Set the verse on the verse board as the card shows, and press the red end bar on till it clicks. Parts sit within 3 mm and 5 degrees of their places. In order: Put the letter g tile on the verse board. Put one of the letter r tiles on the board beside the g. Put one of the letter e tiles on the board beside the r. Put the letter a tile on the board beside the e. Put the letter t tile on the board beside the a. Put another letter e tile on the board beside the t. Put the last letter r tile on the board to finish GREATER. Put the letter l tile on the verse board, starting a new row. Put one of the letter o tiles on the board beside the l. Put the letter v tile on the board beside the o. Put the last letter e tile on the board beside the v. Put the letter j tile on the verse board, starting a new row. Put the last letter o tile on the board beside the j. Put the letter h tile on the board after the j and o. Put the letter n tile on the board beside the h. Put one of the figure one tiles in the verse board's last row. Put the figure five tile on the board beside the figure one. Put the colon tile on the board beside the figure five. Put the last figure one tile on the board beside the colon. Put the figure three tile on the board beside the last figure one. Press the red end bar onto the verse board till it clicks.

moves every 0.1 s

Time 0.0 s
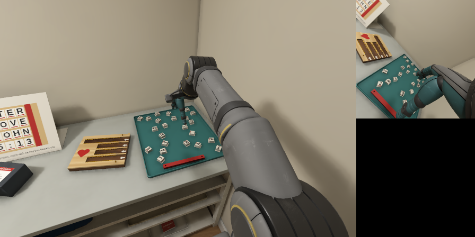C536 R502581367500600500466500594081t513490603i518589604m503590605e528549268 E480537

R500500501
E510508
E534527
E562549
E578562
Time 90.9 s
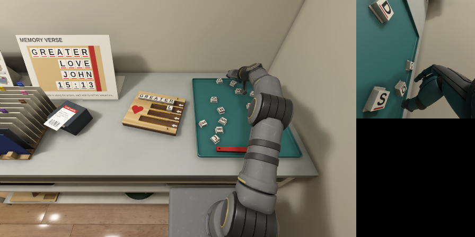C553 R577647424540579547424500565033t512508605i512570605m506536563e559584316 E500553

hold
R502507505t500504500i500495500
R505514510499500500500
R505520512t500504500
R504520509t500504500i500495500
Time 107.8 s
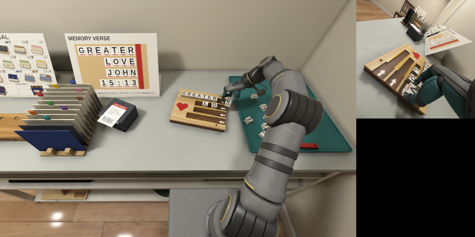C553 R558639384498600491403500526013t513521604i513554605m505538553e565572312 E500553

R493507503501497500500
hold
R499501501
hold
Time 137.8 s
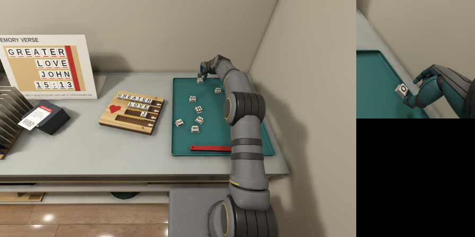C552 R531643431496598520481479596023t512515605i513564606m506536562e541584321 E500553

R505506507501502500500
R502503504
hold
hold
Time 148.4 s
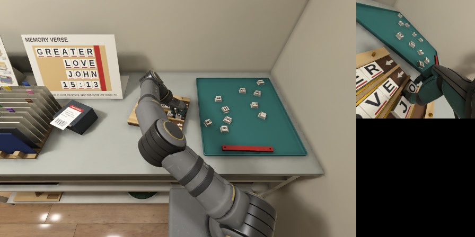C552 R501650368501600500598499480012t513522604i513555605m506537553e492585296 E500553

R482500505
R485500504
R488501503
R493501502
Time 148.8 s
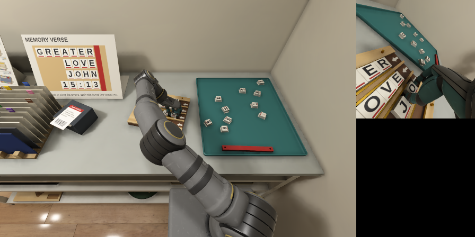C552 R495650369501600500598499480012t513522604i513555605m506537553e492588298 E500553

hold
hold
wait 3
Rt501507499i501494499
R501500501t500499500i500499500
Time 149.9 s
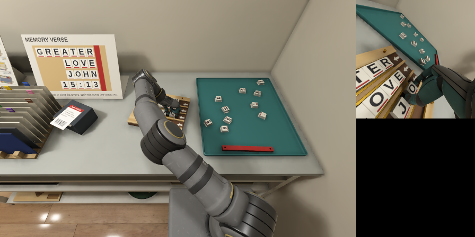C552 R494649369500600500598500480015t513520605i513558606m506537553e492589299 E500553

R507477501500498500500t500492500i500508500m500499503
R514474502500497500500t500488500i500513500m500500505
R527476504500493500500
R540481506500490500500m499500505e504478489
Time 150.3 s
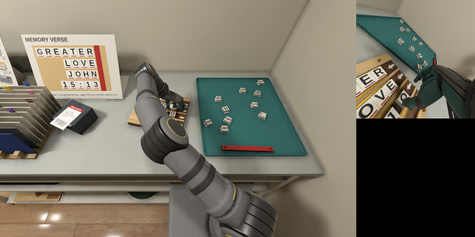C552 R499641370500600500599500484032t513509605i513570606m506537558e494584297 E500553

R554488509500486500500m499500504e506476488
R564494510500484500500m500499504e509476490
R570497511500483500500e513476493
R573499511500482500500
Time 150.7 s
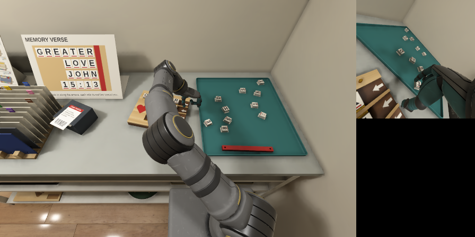C552 R518639374500600500600500501034t513507605i513571606m506536562e496577294 E500553

R574499511500482500500
R574500511500481500500
R572500510500482500500
R569503510501483500500
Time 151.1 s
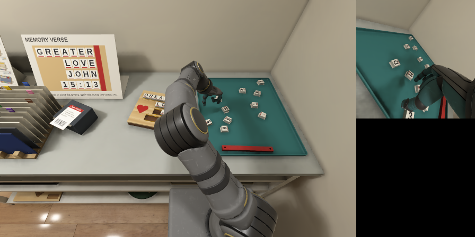C552 R540639377499600499598501521034t513507605i513571606m506536562e503570295 E500553

R559508509501485500500
R549513507501488499500
R535515505501491499500
R525515503
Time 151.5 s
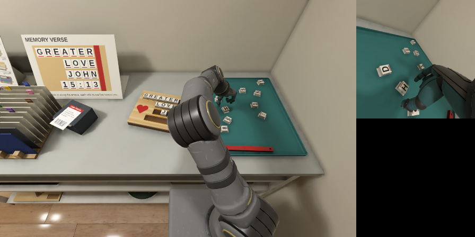C552 R555643379500600500594500533034t513507605i513571606m506536562e509568298 E500553

R515511501500497500500
R509507500
hold
hold
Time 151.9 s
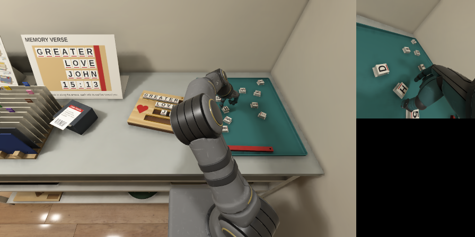C552 R558645380500600500594500535034t513507605i513571606m506536562e510568300 E500553

hold
hold
R501508504t500505500i500496500
R501516507
R501521508501500500500
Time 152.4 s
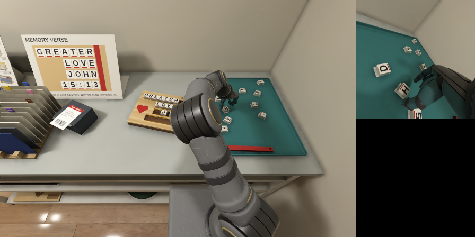C552 R558648381500600500594500535029t513511605i513568606m506536562e510569301 E500553

R501521506t500504500i500495500
R501516503t500504500i500495500
R500512502i500495500
R500507501t500504500i500494500
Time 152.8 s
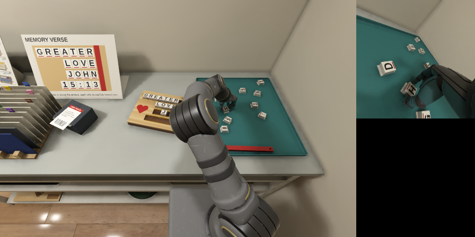C552 R558653382500600501594500535022t513515605i513563606m506536562e510573303 E500553

Rt500504500i500494500
Rt500504500i500494500
R501500500499500500500t500505500i500494500
Rt500505500i500494500
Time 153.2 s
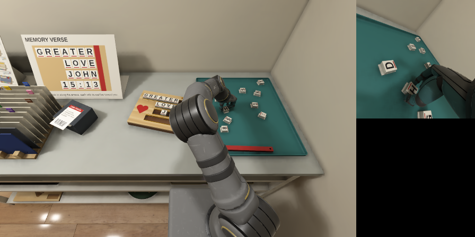C552 R558654382500600500594500535015t513519605i513556606m506536562e510573304 E500553

R501497500t499505500i500493500
R501490500t499503499i500496499
R500481500t500507498i501492497m500500499
R498474499500496500500t501512497i502488496m500500497
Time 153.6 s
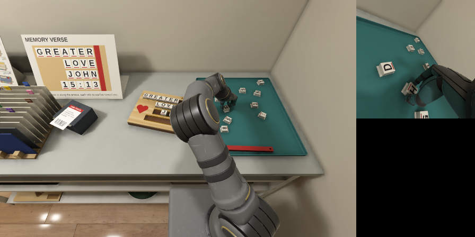C552 R558651382500600500594500535013t512520605i513554605m506536562e510572303 E500553

R494471499500492501500t502514497i502488496
R488472497499483501500i502488496m500500497
R482475496498474502500m500500497
R475478495497464503500
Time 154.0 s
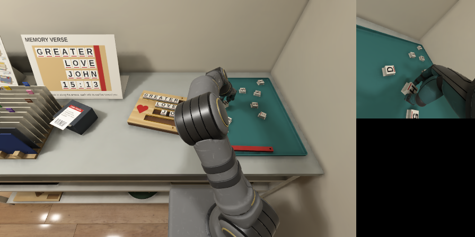C552 R554642381499600499585501552012t513520605i513553605m506536558e512565298 E500553

R470482494496457504500m500500497
R468487493497453505500
R466492492497452506500
R466495492498451506500m500500498
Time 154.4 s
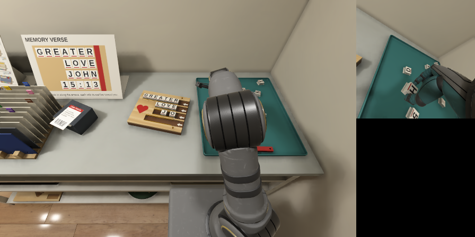C552 R544639379496600493550508586012t513520605i513553605m506536556e523555289 E500553

R465496492498451507500
R466497492499451507500
R466497491499451508500m500501498
R465497491500451508500
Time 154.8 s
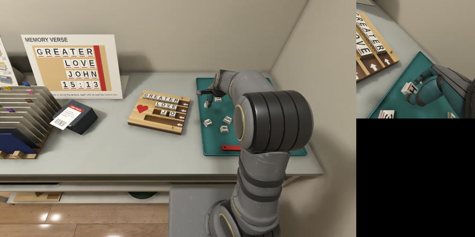C552 R533638375494599488499512599013t513520605i513553605m506537553e535551286 E500553

R465498490500451509500
R464499490501451509500
R464500490501451509500
R464501489502450509500
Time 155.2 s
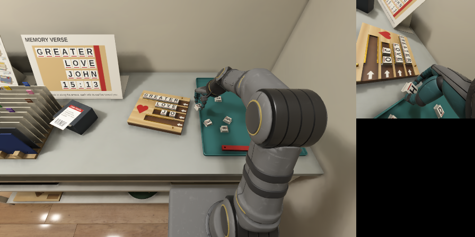C552 R522638372494599485448509585013t513520605i513553605m506537553e541552289 E500553

R464502489502451508500
R465502488502452507500e503513524
R467503489502454506500e500515524
R471504490501460505500
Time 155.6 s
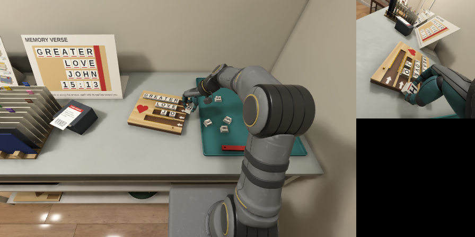C552 R511639368495599485412503548013t513520605i513553605m506537553e542556295 E500553

R477507492501468504500
R483510495501478503500
R487512498501486502500
R492510500
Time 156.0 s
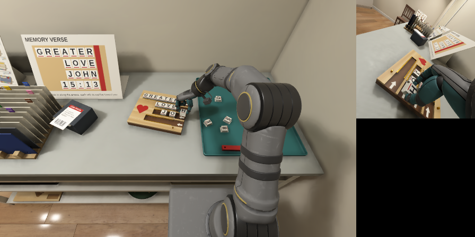C552 R505642366496599485403500524013t513520605i513553605m506537553e542560301 E500553

R496507501
hold
hold
R500500500
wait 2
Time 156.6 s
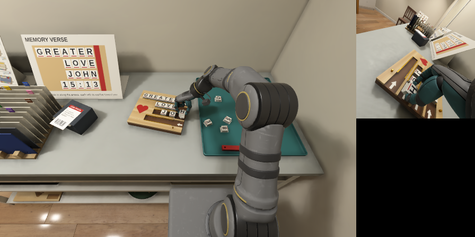C552 R504643367496599485403500523013t513520605i513553605m506537553e542561302 E500553

hold
R499506500
R498512500500499499500
R498515501
R499513502
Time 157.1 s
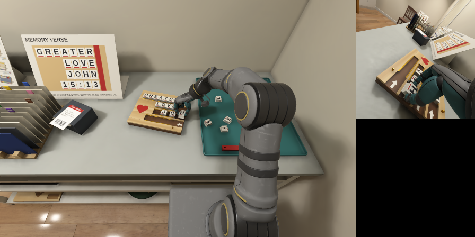C552 R504646367497599485403500523013t513520605i513553605m506537553e542562303 E500553

R500508503
R501505504501500500500
R501503502505500499500
R500504499510500498500
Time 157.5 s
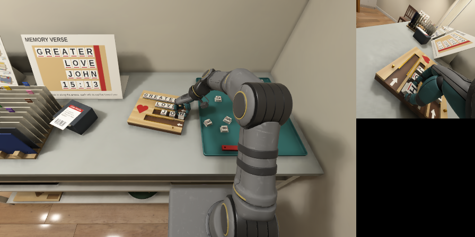C552 R504648368497599486403500522013t513520605i513553605m506537553e542563305 E500553

R498504497513500497500
R496504497512500497500
R493503499508500498500
R488501501
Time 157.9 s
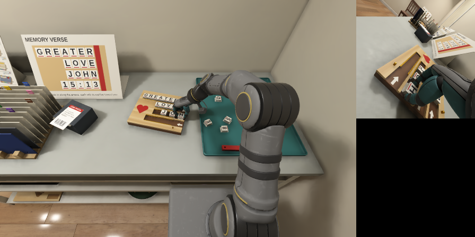C552 R503650367500600497403500522013t513520605i513553605m506537553e541560301 E500553

R485500502
R483500504
R482500504
R482500504
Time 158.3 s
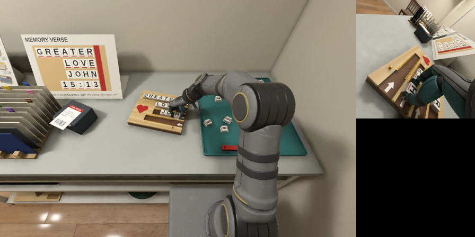C552 R498650368500600500403500522013t513520605i513553605m506537553e540560302 E500553

R484500504
R488500503
R492500502
hold
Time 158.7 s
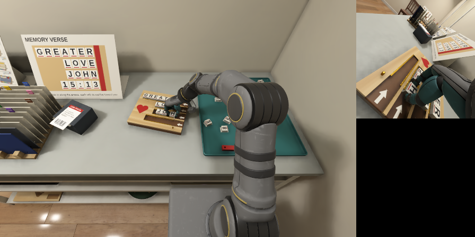C552 R493650369500600500403500522013t513520605i513553605m506537553e538561303 E500553

hold
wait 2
Rt501507499i501494499
Rt501500500i500499500
Rt500499500i500501500
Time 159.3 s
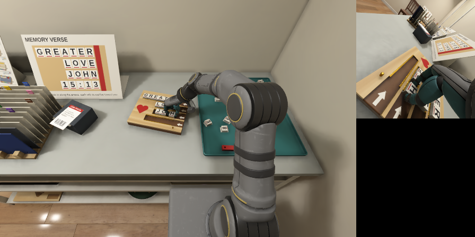C552 R493650369500600500403500522014t513519605i513554606m506537553e538561303 E500553

R500498500t500498500i500501500
R501492500t500498500i500502500
R502484501500501500500t500497500i500503500
R507477502500503500500t500493500i500510500m500499504
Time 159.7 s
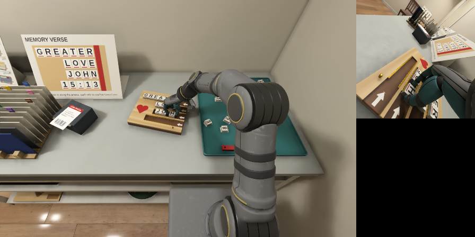C552 R493647369500600500403500523018t513517605i513557606m506537553e538561302 E500553

R514473505500506500500t500489500i500515500m500499506
R527476509500512500500t500492500m499499507
R541481514500517500500m499500505
R556488518500524500500m500500504
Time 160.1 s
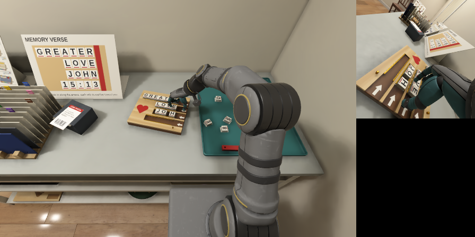C552 R501640372500600500406500535033t513508605i513571606m505536560e539558298 E500553

R567494522500528500500
R573497524500531500500
R576499525500532500500
R577500525500533500500
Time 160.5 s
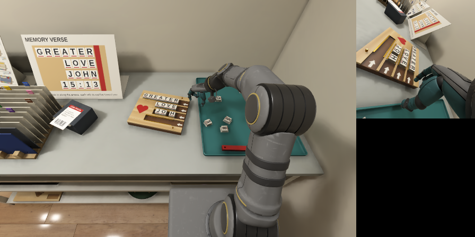C552 R523639380500600499423500564034t513507605i513571606m506536562e544556296 E500553

R577500525500533500500
R576500525500533500500
R576500525500533499500
R576500525500533499500
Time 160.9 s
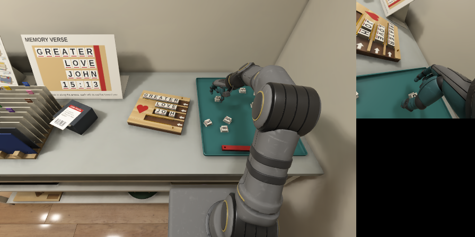C552 R547639388500600499450501587034t513507605i513571606m506536562e548558298 E500553

R577500525500533499500e506512515
R577499525501533499500
R577499525501533499500
R576499525501533499500
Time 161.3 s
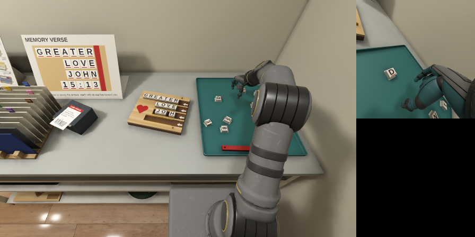C552 R571639396500600499484501599034t513507605i513571606m506536562e550562303 E500553

R575500525500533500500
R573501524500532500500
R569503523500530499500
R560508520501526499500
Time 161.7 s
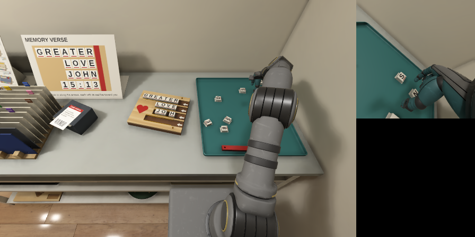C552 R594640404499600499518501598034t513507605i513571606m506536562e554572311 E500553

R549513517501521499500
R535516513501515499500
R523516509
R513512506500505499500
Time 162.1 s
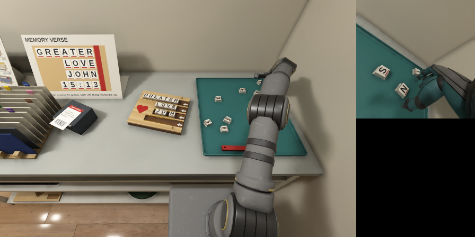C552 R605644408499600499534501594034t513507605i513571606m506536562e558583317 E500553

R507507504
hold
R501501501
hold
hold
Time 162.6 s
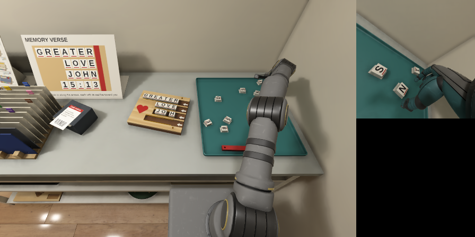C552 R606646409500600499535501594034t513507605i513571606m506536562e559585318 E500553

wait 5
R499500500
hold
hold
hold
hold
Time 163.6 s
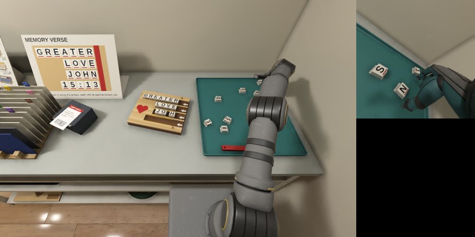C552 R606646409500600499535501594034t513507605i513571606m506536562e559585318 E500553

R498507502501500501500t500504500i500496500
R496515504
R496520504i500496500
R497520503t500504500i500495500
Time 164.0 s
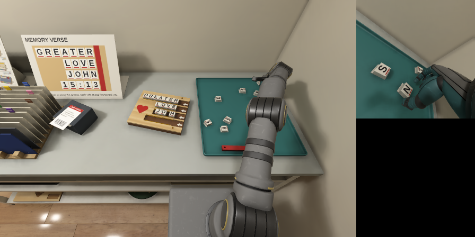C552 R605650410499600500535500594028t513511605i513567606m506536562e559587319 E500553

R498516502t500504500i500495500
R499512501i500495500
Rt500504500i500494500
R500503500t499505500i499494500
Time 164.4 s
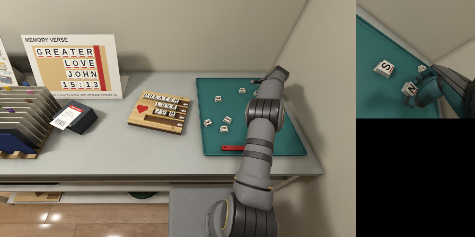C552 R605654410499600500535500594021t513515605i513561606m506536562e559589319 E500553

Ri499494500
Rt500505500i500494500
R500499500t500506500i501493500
R500497500t500506500i501493500
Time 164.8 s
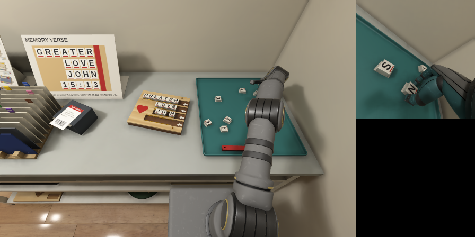C552 R605654410499600500535500594014t513520605i513555606m506536562e559589319 E500553

R500489500t500503499i500496499
R499481500t500508498i501492497m500500499
R494474497500502500500t501512496i502488495m500500497
R487472494501506500500t501514496i502487495
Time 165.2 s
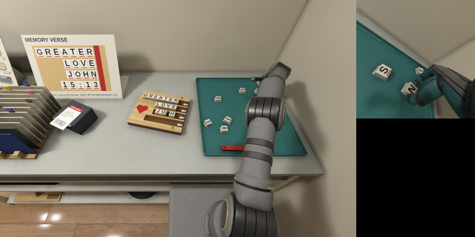C552 R604648410499600500536500593012t513520605i513554605m506536560e558587319 E500553

R473473489501511501500t501514496i502487496m500500497
R459476483501517501500m500500497e449463489
R444480477501522502500e434464485
R434483472501527502500t501513497m500500497
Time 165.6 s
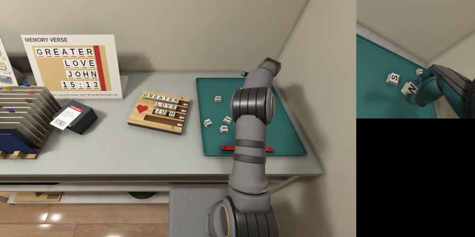C552 R594642406498600502549499587012t513521604i513554605m506536557e545576315 E500553

R428488469502530503500
R426493468502531503500
R425497467502532502500m500500498
R424498468502532502500
